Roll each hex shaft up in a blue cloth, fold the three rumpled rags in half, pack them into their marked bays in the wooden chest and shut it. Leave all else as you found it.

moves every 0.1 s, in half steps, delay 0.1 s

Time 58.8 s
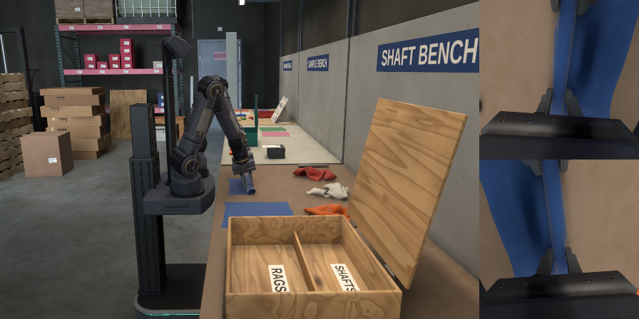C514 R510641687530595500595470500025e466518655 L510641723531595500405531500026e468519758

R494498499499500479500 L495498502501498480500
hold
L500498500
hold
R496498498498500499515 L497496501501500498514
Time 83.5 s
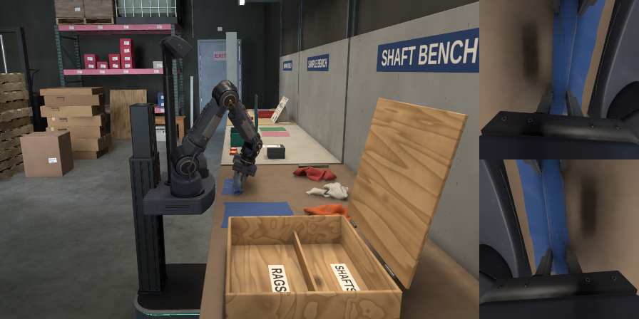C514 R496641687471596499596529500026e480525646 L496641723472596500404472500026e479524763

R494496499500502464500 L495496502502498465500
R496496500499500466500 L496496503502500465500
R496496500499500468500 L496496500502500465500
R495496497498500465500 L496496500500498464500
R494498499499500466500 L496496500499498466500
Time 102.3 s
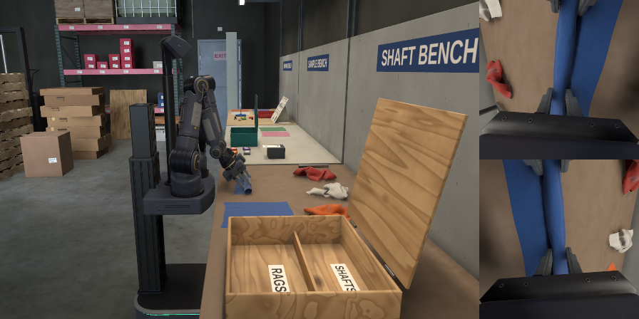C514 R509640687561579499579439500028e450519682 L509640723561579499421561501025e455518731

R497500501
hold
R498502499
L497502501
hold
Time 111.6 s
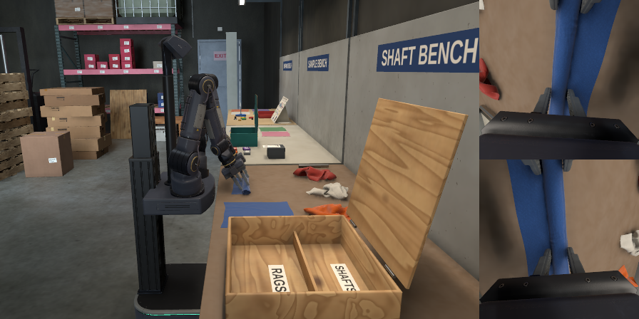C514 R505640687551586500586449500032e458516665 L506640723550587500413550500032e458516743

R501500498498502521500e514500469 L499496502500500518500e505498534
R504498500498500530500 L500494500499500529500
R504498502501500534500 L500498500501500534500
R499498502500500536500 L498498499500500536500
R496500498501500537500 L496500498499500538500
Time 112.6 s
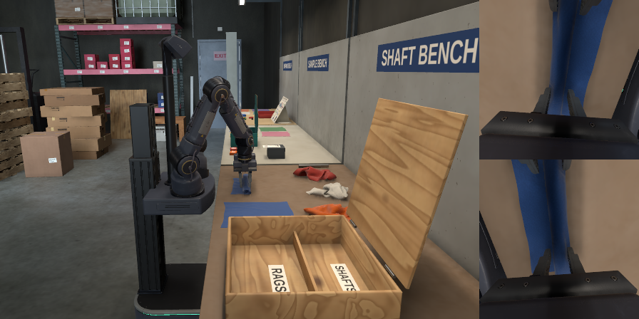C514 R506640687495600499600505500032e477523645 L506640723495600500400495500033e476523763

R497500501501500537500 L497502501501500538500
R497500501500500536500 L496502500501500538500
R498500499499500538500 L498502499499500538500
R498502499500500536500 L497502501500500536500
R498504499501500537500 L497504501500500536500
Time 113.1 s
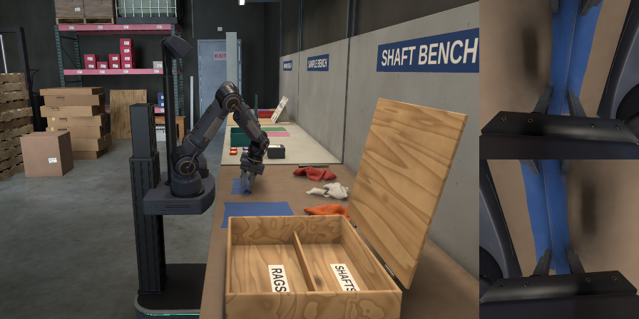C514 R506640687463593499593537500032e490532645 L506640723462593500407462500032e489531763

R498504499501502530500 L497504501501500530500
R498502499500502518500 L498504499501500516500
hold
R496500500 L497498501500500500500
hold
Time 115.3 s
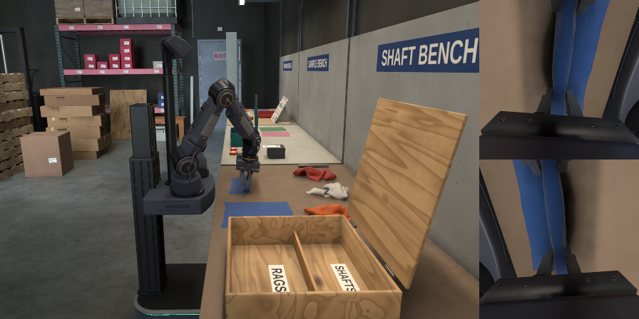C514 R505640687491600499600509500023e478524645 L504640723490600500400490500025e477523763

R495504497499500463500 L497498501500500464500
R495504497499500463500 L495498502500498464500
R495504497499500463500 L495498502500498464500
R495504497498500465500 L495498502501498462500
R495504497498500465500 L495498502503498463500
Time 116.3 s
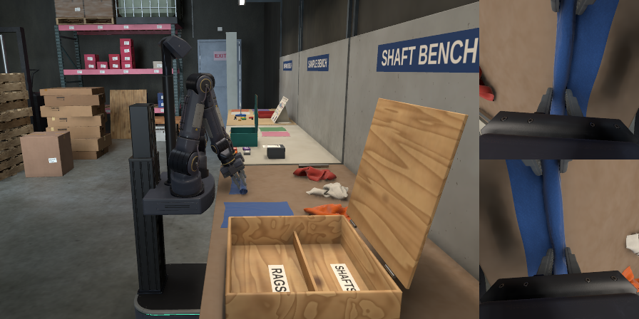C514 R502640687549587500587451500023e455516666 L502640723549587500413549500025e453516740

hold
hold
hold
hold
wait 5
R503504499 L502500501 B499500500
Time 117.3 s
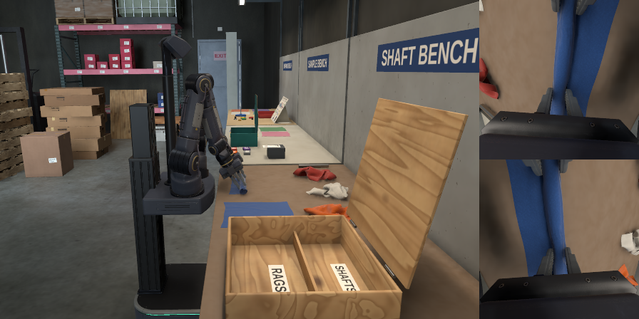C514 R502640687551586500586449500023e454516667 L503640723550587500413550500025e453516739

R507504499 L506500501 B497500500
R510506498 L511500501 B495500500
R514506498 L513500500 B493500500
R519504498 L518500500 B491500500
R521504498 L522500500 B490500500
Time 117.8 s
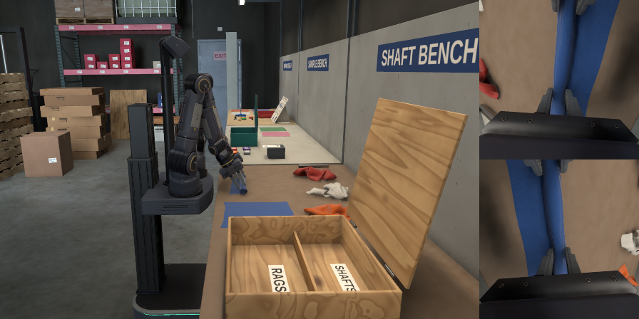C514 R502640687551586500586449500023e453516667 L503640723550587500413550500025e452516739

R526506498 L524500501 B488500500
R528506498 L527500500 B487500500
R530504498e514506516 L529500501 B485500500
R532506499e514506516 L531500500 B485500500
R533506497 L531500500 B484500500
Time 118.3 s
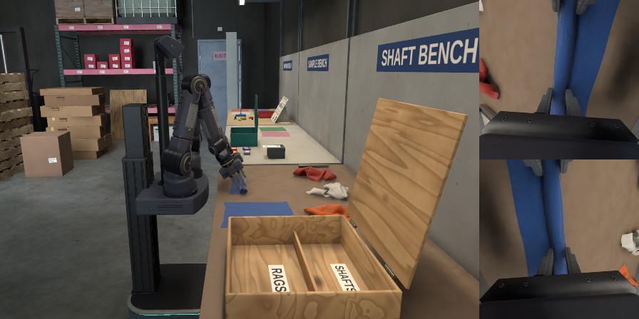C514 R502640687551586500586449500023e449517669 L503640723550587500413550500025e448517738

R533506497 L534500499 B483501500
R535506498 L534500499 B483501500
R535504498 L533500501e513506484 B483500500
R535506498 L533500501e509506482 B483500500
R532506499 L531500500e511506483 B484500500
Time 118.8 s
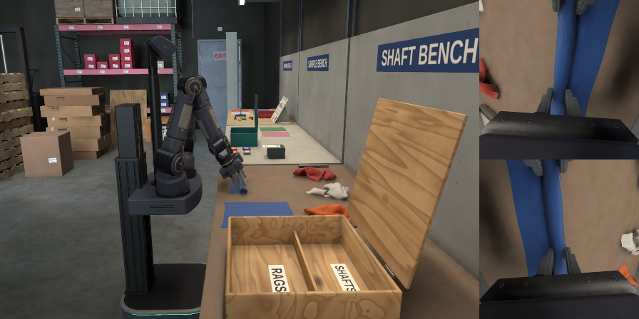C514 R502640687551586500586449500023e444519670 L503640723550587500413550500025e442519735

R530504498 L529500501e512508486 B485500500
R529506497 L527500500e511506488 B486500500
R526506498 L525500499 B487500500
R523506498 L522500500 B488500500
R520506497 L518500500 B490500500
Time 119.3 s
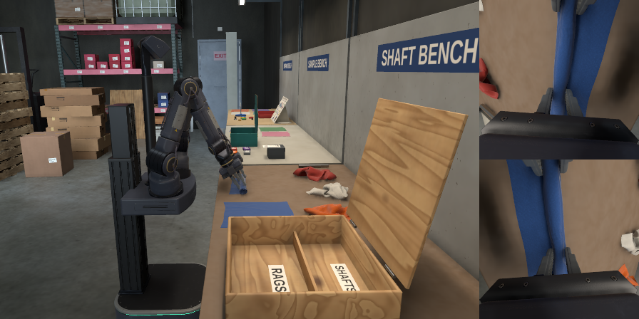C514 R502640687551586500586449500023e440520671 L503640723550587500413550500025e438520733

R517506497 L515498501 B491500500
R513506497 L511500501 B493500500
R508506497 L507500499 B495500500
L504500500
hold
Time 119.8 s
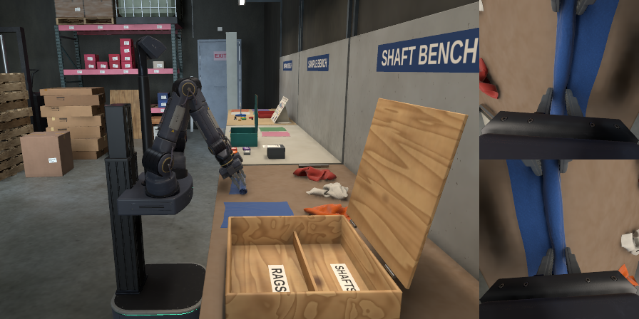C514 R502640687551586500586449500023e439521671 L502640723550587500413550500025e438521734

hold
hold
R503496499500500509521 L498498499500500500500
R504496497500500518500e529502439
R505496496499500524500
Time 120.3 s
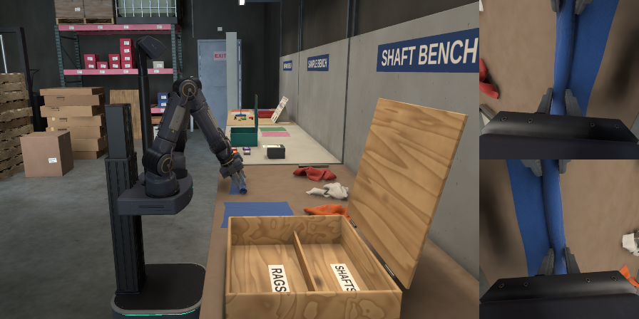C514 R503638687546589500589454500014e441520664 L503640723550587500413550500024e438520735

R502504496498502530500
R504508497500500536500
R498506499501500538500
R496504500501500537500
R495504502501500537500
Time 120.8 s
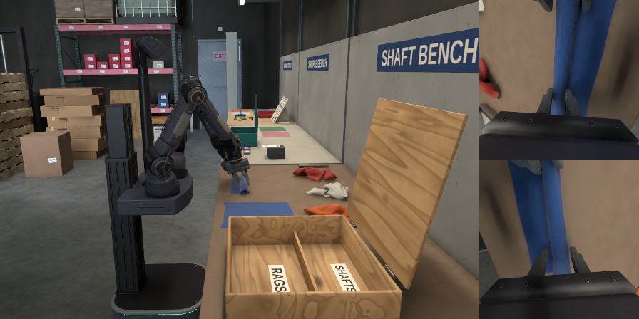C514 R503640687518598500598482500044e453526649 L503640723550587500413550500024e437520735

R496504503501500537500
R497504501500500536500
R496504500500500536500
R496504500501500537500
R497504501501500534500
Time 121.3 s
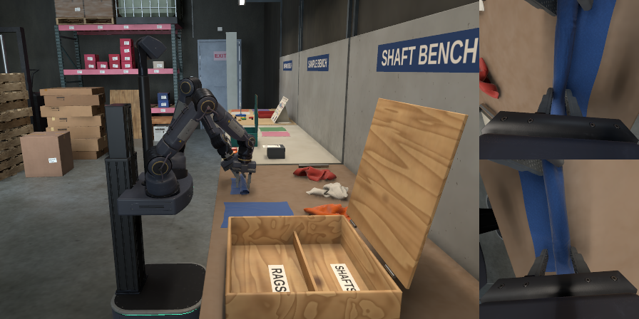C514 R502641687485599500599515500044e464535646 L503640723550587500413550500024e437520735

R497504501500500522500
hold
hold
hold
R498500499500500500460
R498500499500500500460
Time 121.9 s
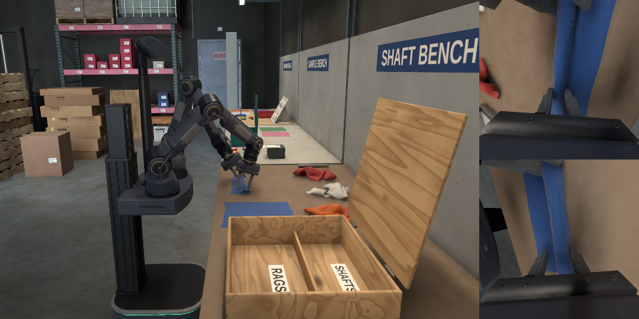C514 R502641687475597500597525500044e468538646 L503640723550587500413550500024e437520735

R498498499500500500460
hold
R497498501500500500470
L500502500
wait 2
L497500501500500500500
hold
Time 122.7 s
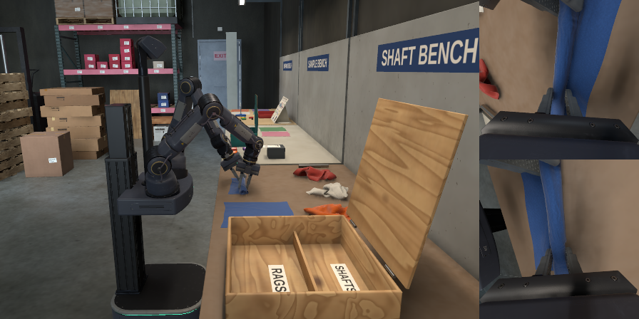C514 R502641687476597501597524499026e468538646 L502640723550587500413550502023e437520735

L500500500
hold
L497498501500500500500
hold
hold
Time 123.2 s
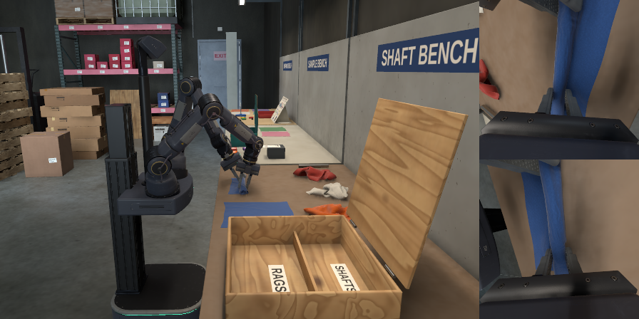C514 R502641687476597501597524499026e468538646 L502640723550587500413550502023e437520736

L500500500
L500500500500500500521
hold
hold
hold
hold
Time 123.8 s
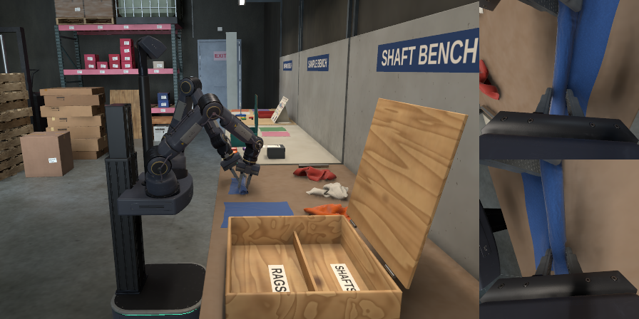C514 R502641687475597500597525499026e468538646 L502640723550587500413550502042e437520736

hold
hold
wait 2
R497500501498498490500 L500498500499498502500
R498502499497498476500 L500496500498498508500e521500542
R496502498497500467500 L497496501497498514500
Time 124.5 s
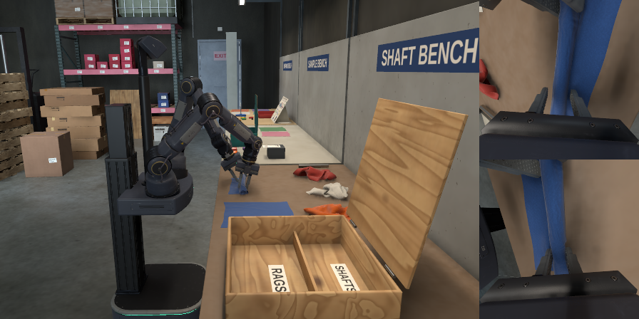C514 R502641687483599499599517500026e465535647 L503640722548588500412548501044e439520740

R496502498499500463500 L496496500498498517500
R498502499497500462500 L496496500500500518500
R498502499497500462500 L496498500500502518500
R498500499498498465500 L496500500499500520500
R498498499498498465500 L496502500500500522500
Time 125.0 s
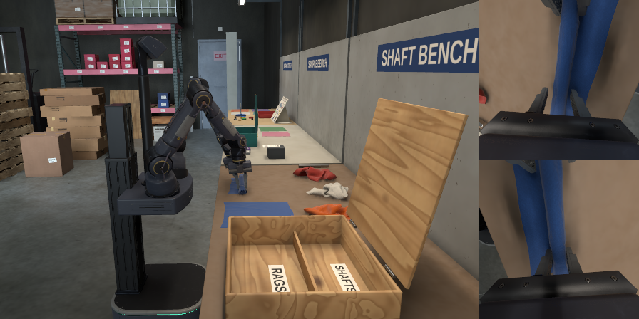C514 R502641687515599498599485500026e455527650 L502639723533594500406533500044e446522755

R498498499497500462500 L494502499500500522500
R496496498497500462500 L494502499500500522500
R496494500496498464500 L494502499500500522500
R497494501498498465500 L494504499500500522500
R498494499496500469500e435498613 L494502499499500520500
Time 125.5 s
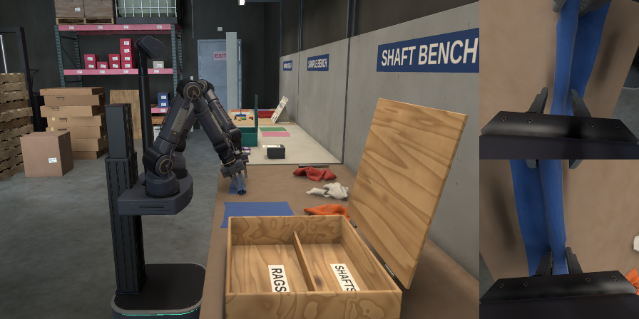C514 R502641687546589496589454502026e441521668 L501640722513599500401513500044e453526761

R496494500496500473500 L496502500501500516500
R495494497496500478500 L496502500500500513500
R495494497498498479500 L496502500500500513500
R499492497498498472500 L496502500501500516500
R500490500498498465500 L496502500501500521500
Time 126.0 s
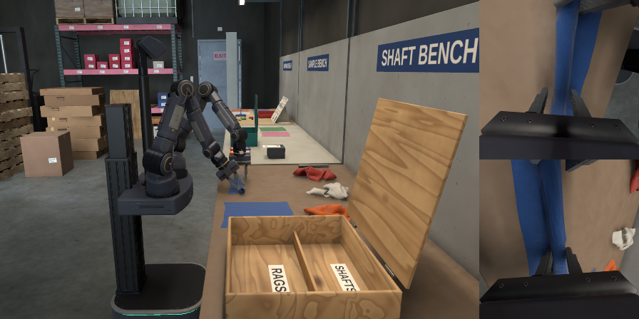C514 R501640686565576494576436505026e437522678 L500641723499600500400499500044e458529762

R498490504496496464500e527520527 L494502499500500522500
R496490503496496464500e521526547 L494502499499500524500
R496490500496496464500 L494504499501500525500
R496490500497498467500 L494504499500500522500
R497492501498498479500 L496500500500500513500
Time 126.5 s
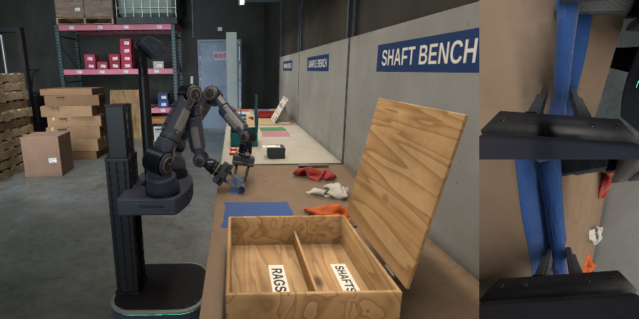C514 R500638687585552494553416509026e443529689 L499642722478597500403478500044e465535762

hold
hold
hold
L498500499
L498500499501500498460
L498498499500500500460
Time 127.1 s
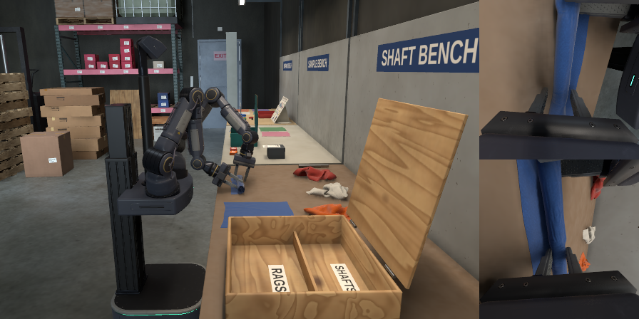C514 R500637687587549494550414510026e444530691 L499642723476597500403476500044e466536762

L498498499500500500460
hold
L498500499500500500460
L498498499500500500473
hold
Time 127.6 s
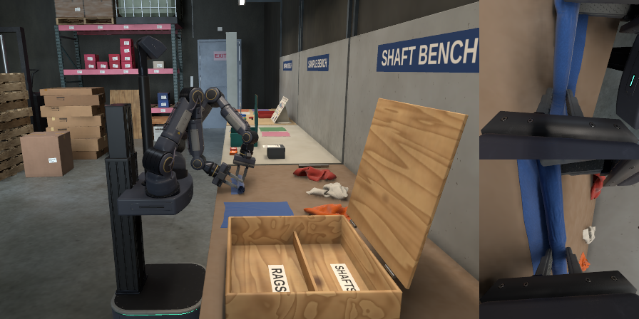C514 R500637687587549494550414510026e444530691 L499642723475597500403475500026e466536762

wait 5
R498498499500500500518
hold
hold
hold
hold
L498498499
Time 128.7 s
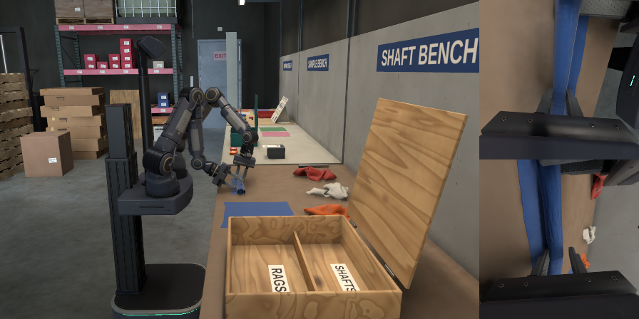C514 R501637687587549494549413509043e443530690 L499642723475597500403475500026e466536762

hold
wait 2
Le506508519
L498498499e512518533
Le515524541
L498498499e515526541
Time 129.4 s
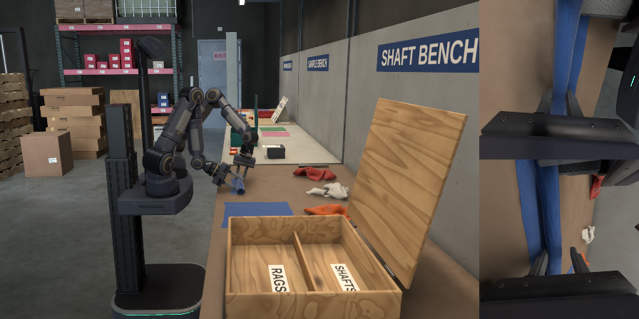C514 R500637687587549494549413509043e443530690 L499642723475597500403475499026e468539767

Le517528542
R496504498501500507500 L498498499498502495500e509518536
R495506497506500519500 L496500498500502482500e489494521
R492506498510502530500 L496500498502502470500
R492506498511502535500 L496500498503502463500
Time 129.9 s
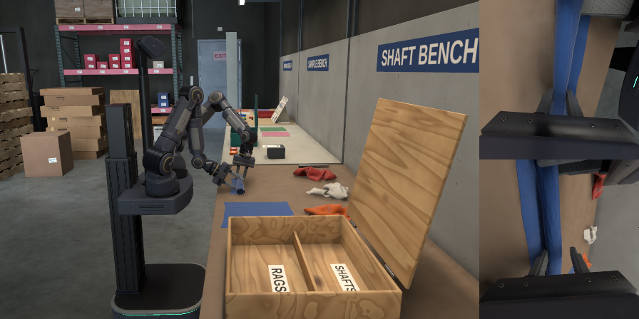C514 R500637687583556495556417507043e442526683 L499642723484599500401484499026e467540774

R492506498510502537500 L496500500502502465500
R492506498508502538500e473476457 L496498500502502465500
R494506499507502535500e469484486 L497498501501502467500
R493506501503500529500 L497496501501502471500
R490512497499500529500e455506562 L497496501501502476500
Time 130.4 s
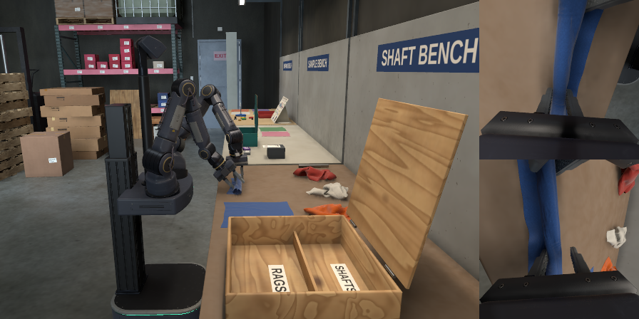C514 R499639687561579499579439500044e435520675 L498642723515599503401515501026e458531770

R491510500501500525500e430528624 L497496501501500476500
R494506504502500523500e417566675 L497496501501500476500
R497500505502498523500e437580654 L498494499502500474500
R497500501499500524500 L498494499501500471500
R495502497499500529500 L496494498502502470500
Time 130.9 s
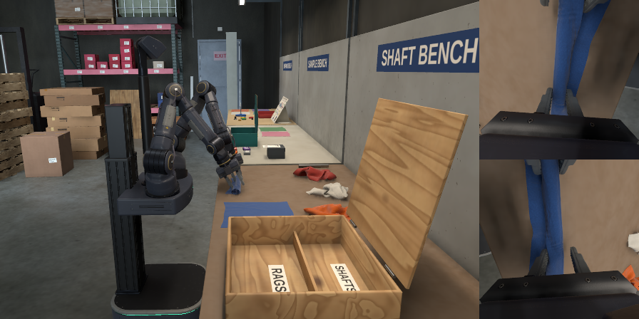C514 R498640688543590500590457500044e420533707 L498641723537593504407536502026e452526764

R491504495499500533500 L496492500504502466500
R493504496500500536500 L496492500505502464500
R492504498500502536500 L496490500503502463500
R492504498500502536500 L496490498503502463500
R492504498500500536500e551528510 L496490498503502463500
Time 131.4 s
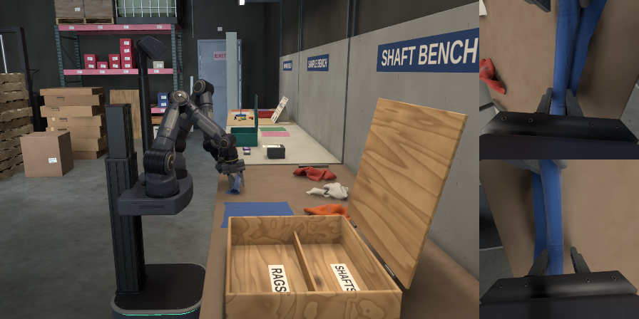C514 R496641687514599499599486500044e429539711 L497640723563578505422563505026e453526755

R494504499500500536500e554528508 L496490498503502463500
R494504499500500536500 L496490498505504464500
R491504500501500537500 L496490498505504464500
R492502498501500532500 L496490498503502468500
R496500500502500519500 L496492498503502481500
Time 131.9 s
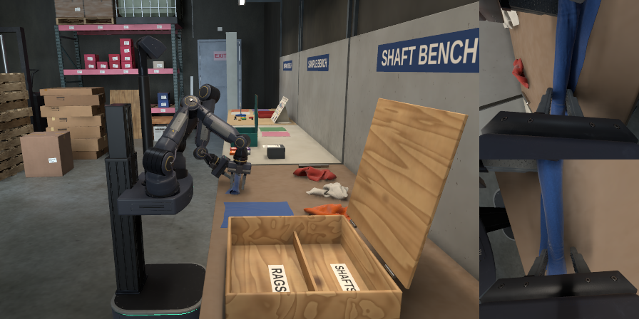C514 R495642687482598499598518500044e443545710 L497638723584554505446584509026e463534741

hold
hold
hold
R498498499500500500460
R498498499500500500460
R498500499500500500460
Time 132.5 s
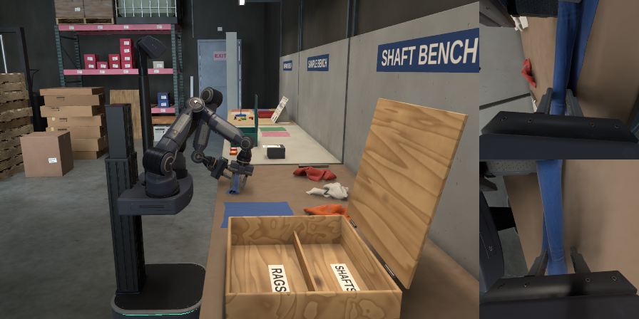C514 R495642687476597500597524500044e444546710 L496638722587550505450586511026e463535739

R498500499500500500460
R498500499500500500473
R500500500
hold
hold
L498498499500500500518
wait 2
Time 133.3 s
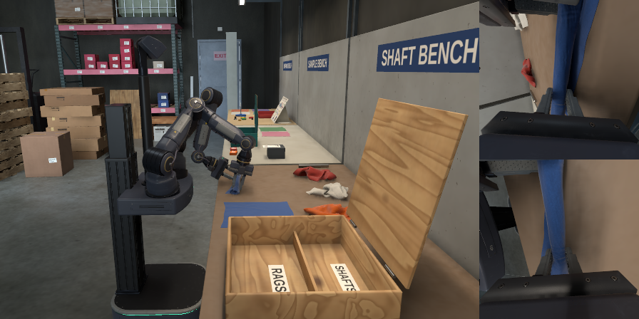C514 R495642687476597500597524500026e445546710 L497638723587550506450586510026e463535739

hold
hold
L496500500
hold
hold
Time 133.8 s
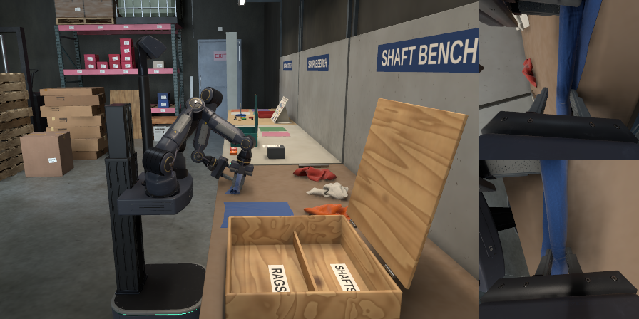C514 R495642687476597499597524499026e445546710 L496637722587549505451586510043e463535739

L497504501500500500500
Re502488487
Re507478474
R498500499502498496500e502472470 L497504501500500504500
R496498498501498485500e480472483 L497506501496500516500
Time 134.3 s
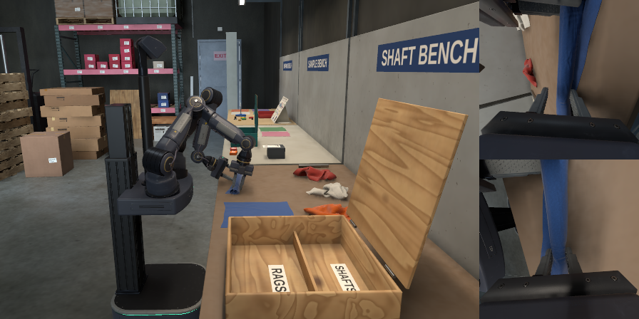C514 R495642687477597500597523499026e445543706 L496637723587549505451586510043e463535740

R496498500498498472500 L495506502492498529500
R496500500498498465500 L493506501489498535500
R496498500498496465500 L491508500488498537500
R496498500498496465500 L492508498491498536500
R496498500499498463500 L492506498493500537500
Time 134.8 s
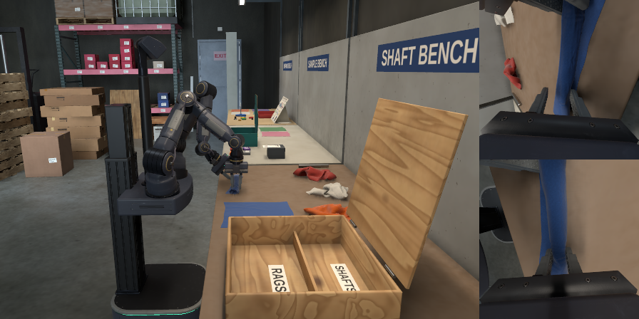C514 R494642687504600498600496500026e431537707 L495638723570571502429570502044e453526756

R496496498499500463500 L492506498496500538500
R496496498499500463500 L492506498498500539500
R496496498499498463500 L493504496499500538500
R496494498499498463500e467470472 L493504496500500536500
R496494498497498462500 L494504499500500536500
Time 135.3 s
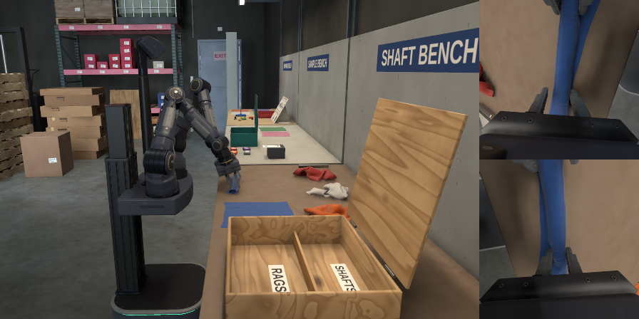C514 R494641687537593497593463501026e419531704 L494640723543590501410543500044e447523763

R496494498496498464500 L492504498500500536500
R496496495495500466500e551446391 L492504498500500536500
R496494495495498466500 L492504498501500534500
R497490496496498464500 L492506498501502534500
R498490499497498462500 L492504498500502536500
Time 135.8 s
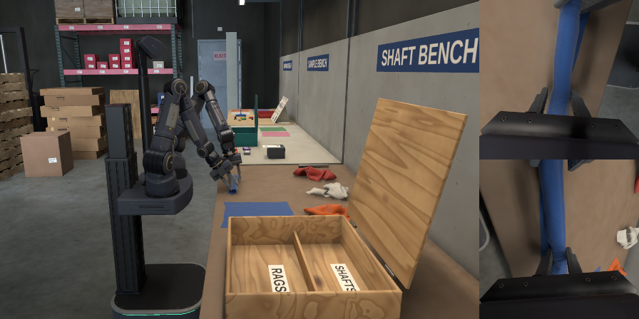C514 R493640686564577494577436504026e430521682 L493641722513599501401513500044e454528769

R497490501496496464500 L491504500500500536500
R496490503496496464500e516530556 L491502500500500536500
R497490501496496464500e508538572 L491502500500500536500
R497490501495496466500e506544577 L493502501500500536500
R497492501498498479500 L494502499500500522500
